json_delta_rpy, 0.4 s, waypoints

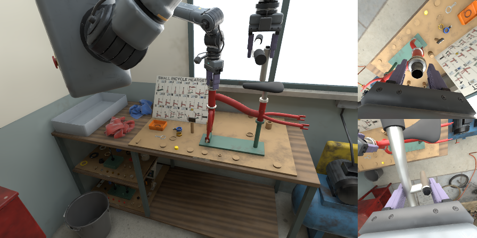R 515 -240 539, 0 0 -100, 64 -77 1, 61. L 510 2 358, 0 0 -100, 21 98 0, 54. Base. Camera -79 -694 698, 42 75 -50, 85 -52 -6

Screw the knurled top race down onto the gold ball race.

{"right": {"position": {"x": 0.3, "y": -0.1, "z": 1.7}, "rotation": {"roll": 0.1, "pitch": 0.0, "yaw": 0.1}, "grip": 0.54}, "left": {"position": {"x": 0.4, "y": -0.1, "z": 0.4}, "rotation": {"roll": 0.0, "pitch": -0.1, "yaw": 2.2}, "grip": 0.15}, "base": {"forward": 0.1, "left": 0.2, "turn_left": 0.0}}
